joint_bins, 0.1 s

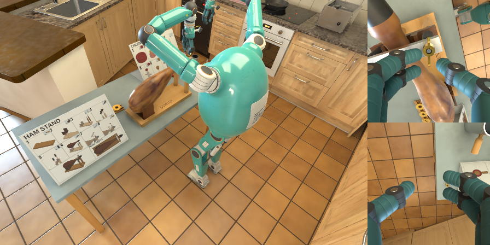R joints 126 75 -117 68 -58 89 101, 517 -419 1142, 3 2 -100, 2 100 2, 34, tips 0 -26 145, 12 25 147, -12 25 147. L joints 114 42 -64 109 -64 98 -108, 320 10 1141, -1 1 -100, -92 39 1, 17, tips 0 18 146, 12 -16 146, -12 -17 146. Torso joints 483. Base. Camera -448 884 1788, 44 -50 -75, -72 -69 5

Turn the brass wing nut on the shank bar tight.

127 128 128 128 128 128 128 69 128 128 128 128 128 128 128 128 128 131 130 123 129 131 123 169 36 128 128 128 128 128 128 128 128 128 129 128 128 128
